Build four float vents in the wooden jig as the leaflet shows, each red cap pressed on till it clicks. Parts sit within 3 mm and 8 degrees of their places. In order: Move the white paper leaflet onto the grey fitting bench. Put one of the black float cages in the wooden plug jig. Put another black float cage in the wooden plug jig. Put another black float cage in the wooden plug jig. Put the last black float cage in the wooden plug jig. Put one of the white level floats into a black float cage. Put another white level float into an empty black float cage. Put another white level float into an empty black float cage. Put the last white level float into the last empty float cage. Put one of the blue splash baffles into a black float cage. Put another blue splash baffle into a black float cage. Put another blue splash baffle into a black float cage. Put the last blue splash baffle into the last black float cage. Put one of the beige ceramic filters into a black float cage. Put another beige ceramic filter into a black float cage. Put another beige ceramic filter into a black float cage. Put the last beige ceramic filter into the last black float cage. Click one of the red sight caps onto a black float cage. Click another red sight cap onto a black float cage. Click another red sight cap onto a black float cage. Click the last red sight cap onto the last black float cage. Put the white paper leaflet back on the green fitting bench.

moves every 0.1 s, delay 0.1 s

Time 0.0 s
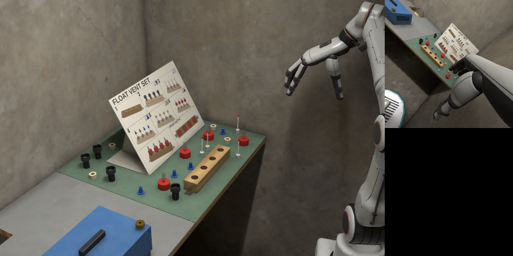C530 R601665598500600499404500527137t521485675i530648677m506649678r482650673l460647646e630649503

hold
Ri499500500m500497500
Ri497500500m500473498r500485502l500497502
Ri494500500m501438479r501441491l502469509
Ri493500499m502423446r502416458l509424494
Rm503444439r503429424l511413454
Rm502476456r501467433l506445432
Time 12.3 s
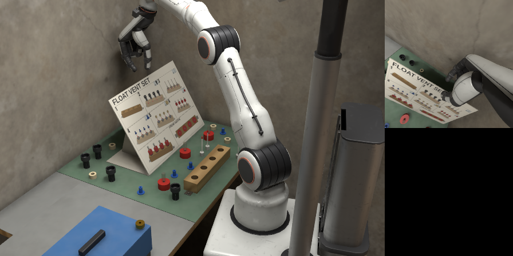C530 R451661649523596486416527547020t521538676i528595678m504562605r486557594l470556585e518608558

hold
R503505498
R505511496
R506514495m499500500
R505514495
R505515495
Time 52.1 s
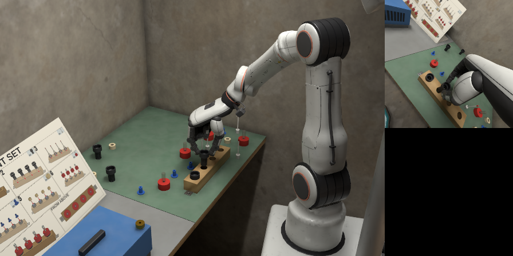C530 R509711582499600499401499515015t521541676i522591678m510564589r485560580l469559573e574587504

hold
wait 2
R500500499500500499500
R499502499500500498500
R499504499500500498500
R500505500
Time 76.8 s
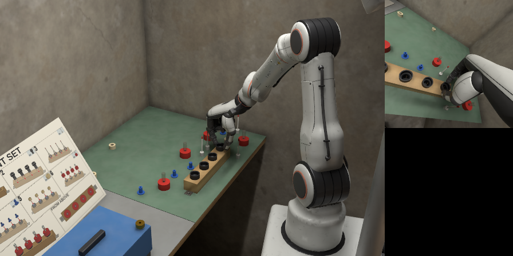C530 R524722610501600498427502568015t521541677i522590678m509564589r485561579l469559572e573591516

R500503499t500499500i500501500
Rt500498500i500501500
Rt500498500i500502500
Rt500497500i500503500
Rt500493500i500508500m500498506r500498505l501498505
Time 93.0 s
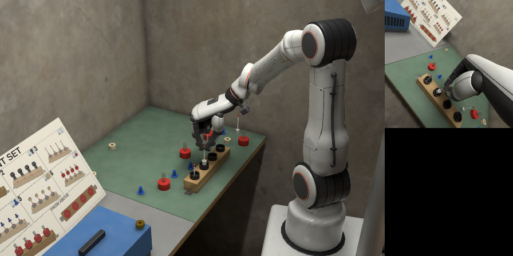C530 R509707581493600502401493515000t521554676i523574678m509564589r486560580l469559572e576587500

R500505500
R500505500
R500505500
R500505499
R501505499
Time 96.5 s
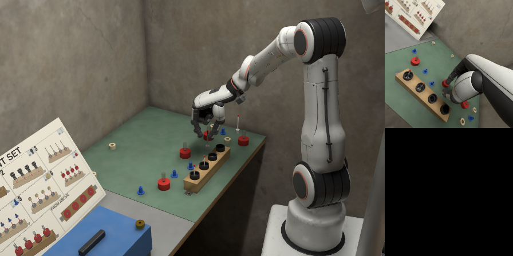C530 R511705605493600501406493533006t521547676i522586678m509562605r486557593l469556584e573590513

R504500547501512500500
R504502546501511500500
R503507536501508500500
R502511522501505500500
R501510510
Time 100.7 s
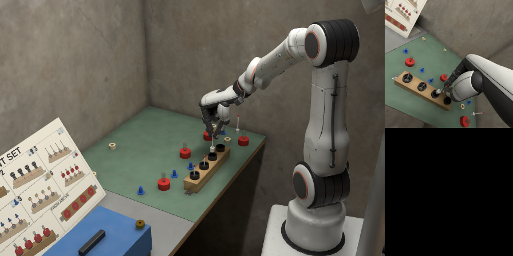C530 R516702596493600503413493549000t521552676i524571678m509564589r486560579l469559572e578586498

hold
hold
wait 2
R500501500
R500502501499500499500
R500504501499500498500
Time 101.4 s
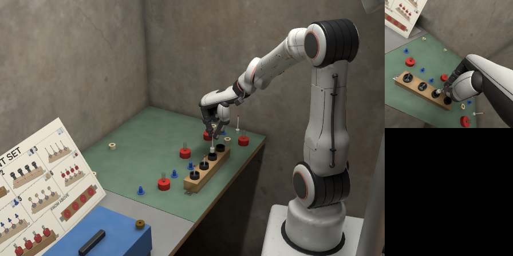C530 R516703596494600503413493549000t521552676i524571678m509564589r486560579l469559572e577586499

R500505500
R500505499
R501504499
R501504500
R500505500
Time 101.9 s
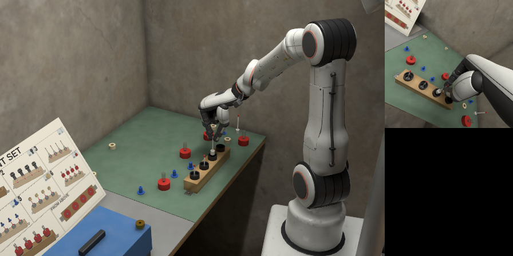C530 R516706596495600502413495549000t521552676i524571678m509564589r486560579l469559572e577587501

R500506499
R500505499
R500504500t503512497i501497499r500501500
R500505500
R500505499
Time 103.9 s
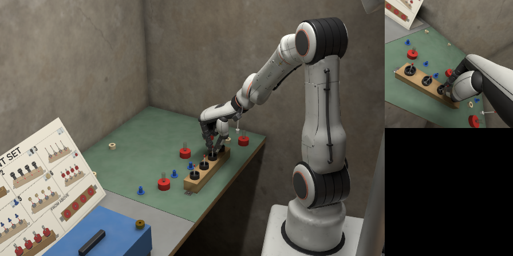C530 R516717596495600502413495549000t522550677i524571678m509564589r486561580l469559572e574588508

Rt500500499i499505501
Rt500499500i499506502
Rt500493499i498517501m500498506r500497504l501497503
Rt500491499i497522499m500499508r500495505l500498504
Rt500495500i498513499m500500508r500498508l501497508
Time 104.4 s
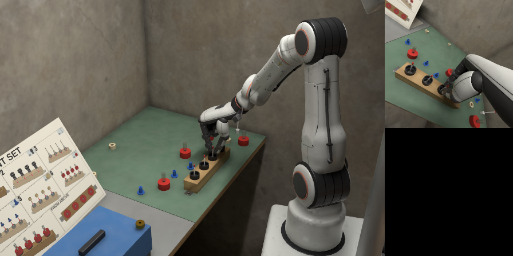C530 R516718596495600502413495549002t522547677i524576679m509563590r486560580l469559573e574588509

Rt499500500i499503499m500497506r500499505l500500505
Rt500504501i500497501m500498506r500500504l501499503
Rt500505500m500498505r500500503l501500502
R500494500t500504500r500500503l501500502
R500484500m500501503r500500503l500500502
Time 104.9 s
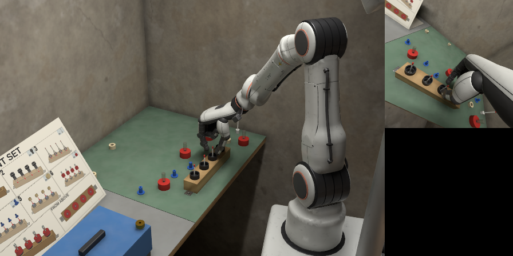C530 R516718596495600502413495549009t522544677i522587678m509560602r486557589l469556580e574588509

R500478501500501500500r500500503l500500503
R500478504500504500500r500500503
R501483509499508501500
R501489515498513502500l501499501
R502493519497516502500
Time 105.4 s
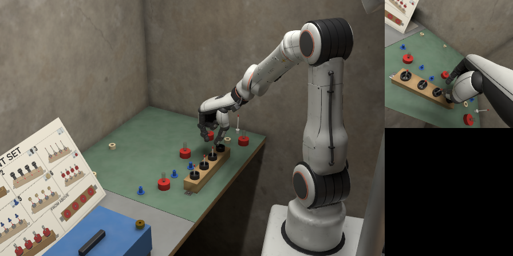C530 R516709598495600502416495554006t521546677i522586678m509561605r486557594l469556584e576587503

R502495519498517502500
R503496518499517502500
R503497517499518502500
R504497516499518502500
R504498514499518502500
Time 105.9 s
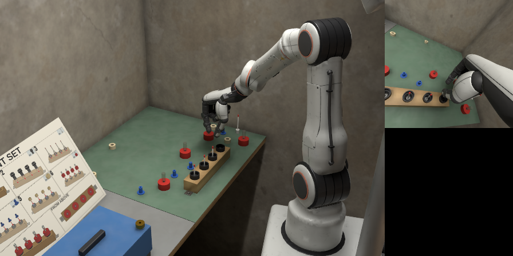C530 R517706609490600499438495578006t521546677i522586678m509561605r486557594l470555585e575587505

R504498513499517502500
R504498512499516502500
R504498511500516501500
R504499510500514501500
R503499508500512502500
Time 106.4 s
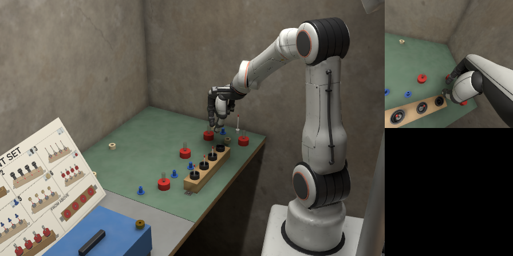C530 R519705616486599500466496594006t521546677i522586678m509561605r486557594l470555585e574588505

R504499507500512502500
R504499508500512502500
R504499508500512502500
R504499508500513501500
R505498508500514502500
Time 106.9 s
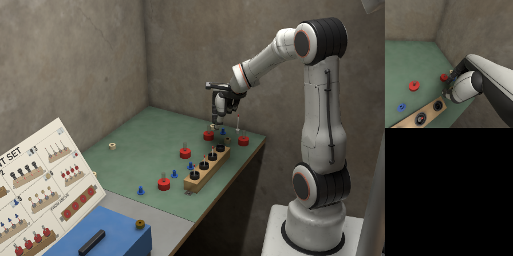C530 R521705621482598503491495599006t521546677i522586678m509561605r486557594l470555585e573588507

R505498509501514502500
R506499509501516502500
R506499510501517502500
R507498511501518503500
R507498511501519503500
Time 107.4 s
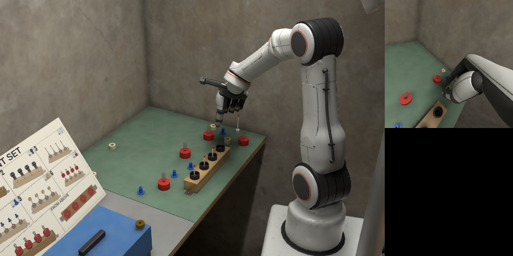C530 R524705627480597509520495598006t521546677i522586678m509561605r486557594l470555585e571589509

R507499510501518502500
R507499510501518502500
R507499510502518503500
R507499509502518502500
R508500509502518502500
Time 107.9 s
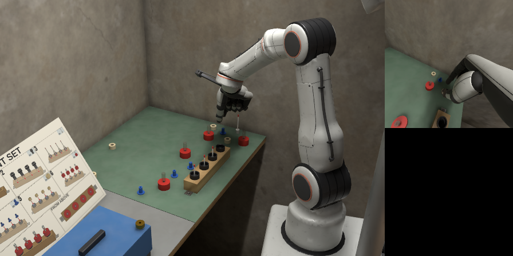C530 R527704633479596518549495587006t521546677i522586678m509561605r486557594l470555585e568590512

R508500509502518502500
R508500509502518502500
R508499510502518502500
R509500510502518501500
R509500510502518501500
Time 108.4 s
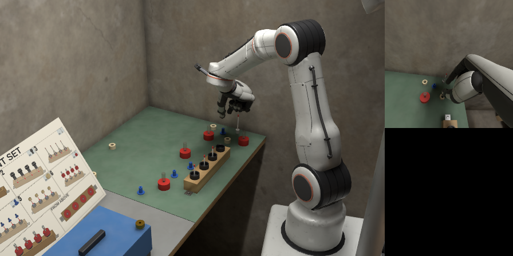C530 R533704640483594529578495562006t521546677i522586678m509561605r486557594l470555585e563594520

R509501509503517501500
R510501510503517501500
R511501510503517501500
R513501511503518501500
R514503512503518500500
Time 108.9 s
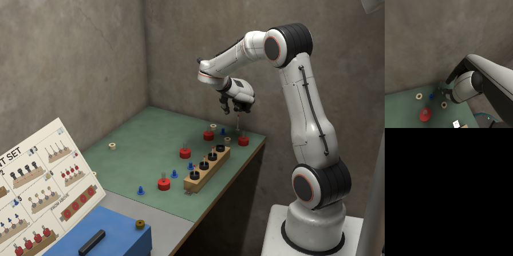C530 R539705646492592538594494533006t521546677i522586678m509561605r486557594l470555585e558599529

R515505512502517500500
R512507508502512500500
R508508504502508500500
R504506501501505500500
R502503500
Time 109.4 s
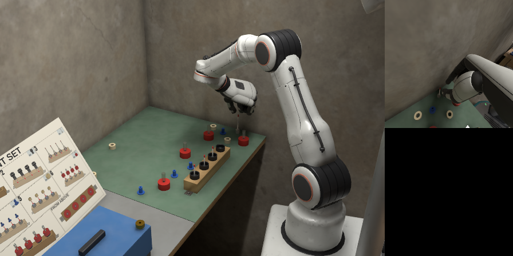C530 R545708651501591542599494510006t521546677i522586678m509561605r486557594l470555585e555605536

hold
hold
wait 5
R500498499
hold
hold
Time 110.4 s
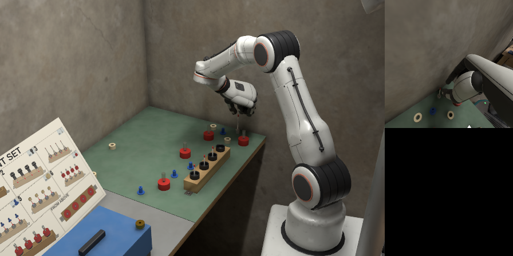C530 R545709652502591542599494508006t521546677i522586678m509561605r486557594l470555585e555605537

hold
R501506502501500500500
R500514505
R499521508
R499521509t500503500i500496500
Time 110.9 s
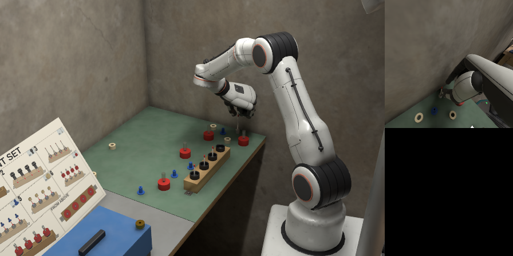C530 R545714654502590543599494508006t521546677i522586678m509561605r486557594l470555585e553608540

R500517507t500505500i500494500
R500510504t500505500i501494500
R500503501t500505500i501493500
Rt500505500i501494500
Rt500505500i501494500
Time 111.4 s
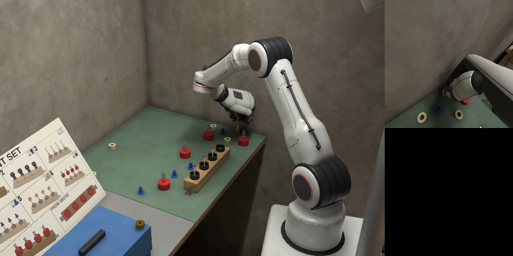C530 R545720657502590543599494508000t522552677i523579679m509561605r486557594l470555585e552612544

Rt499505500
Rt500503499i501495498
Rt501506498i501491497m500500497r500501497l500501497
Rt501510496i501488495m500499495r500500496l501500496
Ri501490496r500500496l501501496
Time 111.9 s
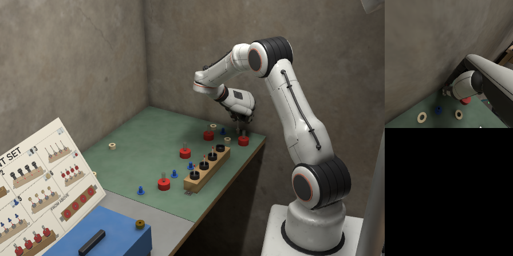C530 R545720657502590543599494508000t521554677i523575678m509561602r486557591l470556582e552612544

R500498499t501511496i502489496m500500495r500500496l501501496
R500489498i502489497m500500495r500500496l501501496
R500479496r500500496
R496469486500498500500m500500496r500501496l500501497
R491464475m500500496r499501496l500501497
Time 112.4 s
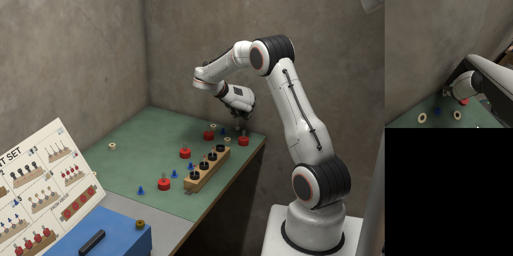C530 R544712655501590543599494509000t521555676i524575679m509561595r486557585l470557577e553608539

R487467465500498500500
R484477459500497500500m500501497r499501496l500501497
R483484455500496500500
R482488452499496500500m500502498r500502498l500501498
R482492452499497500500
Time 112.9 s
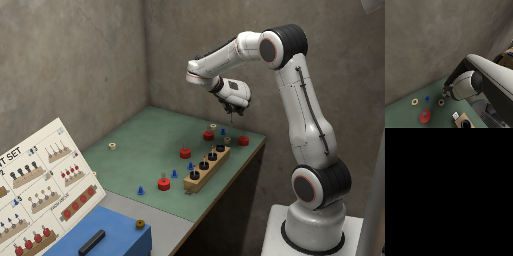C530 R536700635499590544599494515000t521555676i524575679m509562591r486558581l469559573e556598525

R481495452499497500500t502511497m500502498r500502499l500501499
R482499454499498500500
R483503458499498500500
R489508470
R494512483499499500500
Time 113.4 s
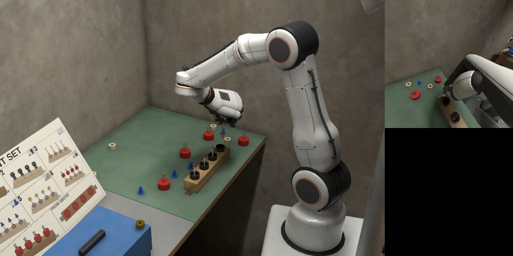C530 R526700610497590544598494519000t521555677i524575679m509564589r486560580l469560572e558591510

R497509493
hold
hold
hold
hold
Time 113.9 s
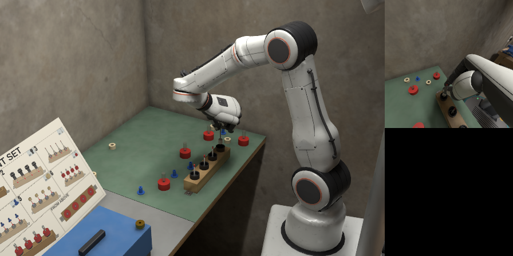C530 R525702609497590543598494520000t521555677i524575679m509564589r486560580l469560572e558592510

hold
hold
hold
R501500499
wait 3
R501501500
R502503500500500501500
R503504499
R502504499
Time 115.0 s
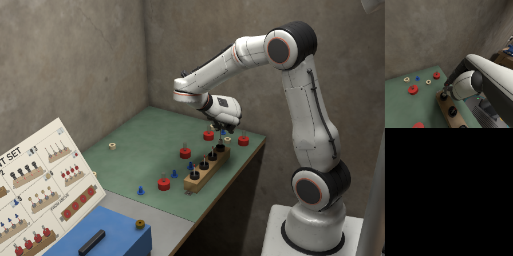C530 R525703609497590543598494520000t522555677i524575679m509564589r486560580l469560572e558592510

R500504499
R500505499
R501505499
R501504500
R501504500
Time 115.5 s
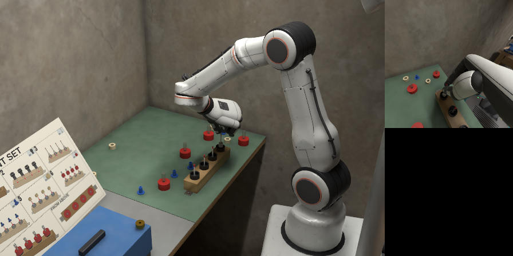C530 R525706609496590543598495520000t522555677i524575679m509564589r486560580l469560572e557592511

R500504499
R500505499
R500505499
R501504500
R501504500
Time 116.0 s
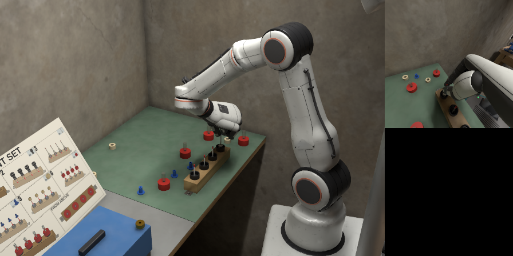C530 R525709609496590543598495520000t522555677i524575679m509564589r486560580l469560572e556593512

R501505499
R501505499
R501504499
R501504499
R500504499t503511497r499501499
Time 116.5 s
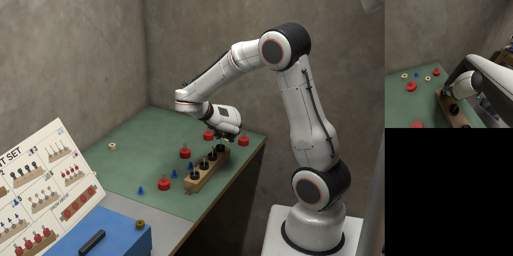C530 R526712609496590543598495520000t522555677i524575679m509564589r486560580l469560572e554594513

R500505500
R501505500
R501505500
R500504499
R500504499
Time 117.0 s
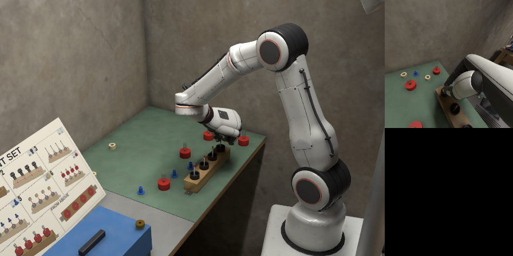C530 R525715609496590543598495520000t522555677i524575679m509564589r485561579l469560572e553594515

R501504499
R501504499
R501504500t501506498i501495498
R500505500t500499500i500499500
Ri500501500
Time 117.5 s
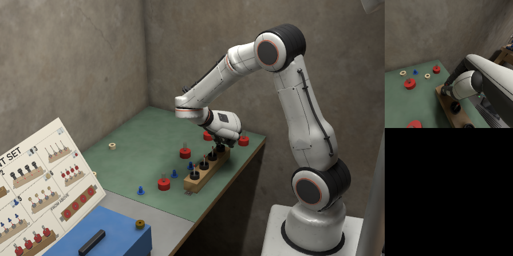C530 R525717609496590543598495520000t522555677i524575679m509564589r485561579l469560572e552595516

R500501499t500498500i500501500
R501500499t500498500i500502500
Rt500498499i499505500
Rt500494499i498517500m500498506r500498505l501498504
Rt499492499i496524500m500497510l500498504
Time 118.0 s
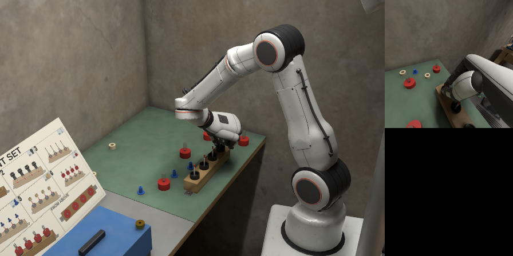C530 R525718608496590543598495520000t522550677i524573678m509564589r485561579l469560572e552595516

Rt499495500i498515498m500497511r501498510l501497508
Rt499500500i499502499m500497506r501499507l500499505
R500494500t500503500i501494500m500499504r500500505l500500504
R501487500m500500503r500500503l501500502
R501480499r500500503l501500502
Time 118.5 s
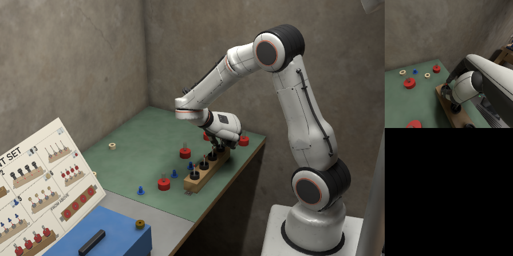C530 R525717609496590543598495520007t521546676i522588678m509560601r486558590l469557580e553595515

R501475499m499501502l501500502
R500476499m499501502r500499502l500500502
R501483499
R501491499m500501502l500499501
Rl501499501
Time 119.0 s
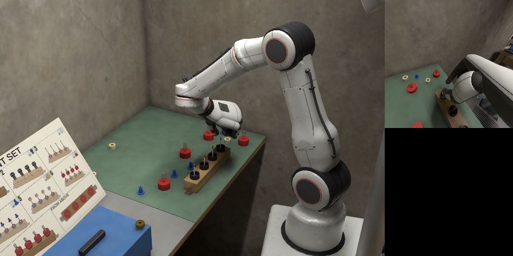C530 R526706608496590543598495520006t522546676i523586678m509561605r486557593l469557583e557592511

hold
R500500500
hold
Rt500496501i499506501m500500503
Rt499480504i499524504m499502523
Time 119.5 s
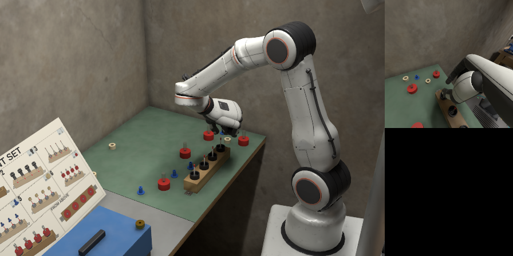C530 R525706609496590543598495520007t522546676i522586678m509562606r486557593l470556584e557592511

Rt499458503i502540503m497529555
Rt500451499i508546499m496570565
Rt501458495i508537495m500576546
Ri509523495m503554517
Rm504527501
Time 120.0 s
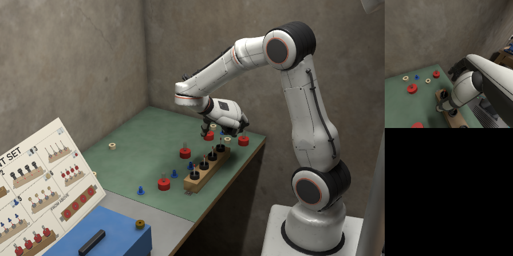C530 R525706609496590543598495520114t521495678i528638680m505622677r486557593l470556584e557592511

hold
Rt500499500i501501500
hold
Rt500506501i500495501m500498500
R501498499t500512501i500488501m500493500
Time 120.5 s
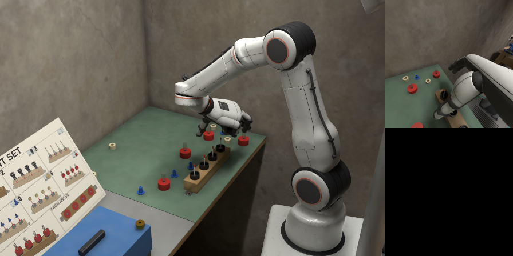C530 R525706609496590543598495520137t521484675i534649677m509649678r486557593l470556584e557592511

R500496499t500514501i500485501m500488500
R499494499500499500500t500511501i500487500m500488500
R497494498i500488500m500488500
R496495497499499500500i500488500m500488500
R494495496499499500500t500501498i500488500m500488500
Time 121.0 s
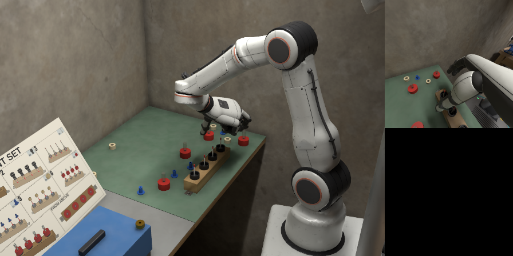C530 R524704608496590543598495521108t522501678i533627678m509632678r486557593l470556584e558592510

R492496494498498500500t500507499i500488500m500488500
R490497493498498500500t500510500i500488500m500488500
R489497492498497500500t500510500i500488500m500488500
R488498492497497500500t500511500i500488500m500488500
R487499492497496499500t500510500i500488500m500488500
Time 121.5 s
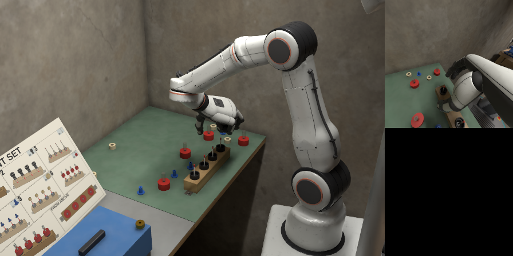C530 R520702605495592539597495525081t522510677i533610678m509615678r486557593l470556584e557591509

R487500492497496499500t500510500i500488500m500488500
R487500491496496499500t500511500i500488500m500488500
R487500491496496499500t500511500i500488500m500488500
R487500492496496500500t500512500i500495500m500488500
R488501492497496500500t500512500i500495500m500494500
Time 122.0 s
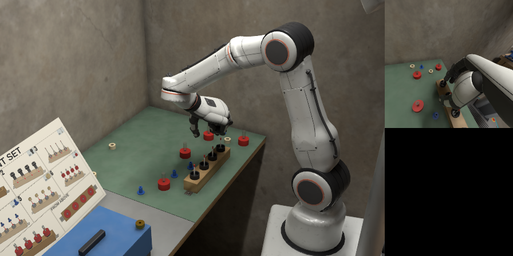C530 R512702600494594533595495532046t522526677i534591678m509596678r486557593l470556584e555592508

R489501493497496499500t500512500i500497500m500495500
R488501493496496499500t500513500m500497500
R488501493496495499500t500502499i500498499
R489501492497495499500t500505498i500497499m500495499r500500498l500500498
R489502492497496499500t499504500i500501500m500499500r500500501l500500501
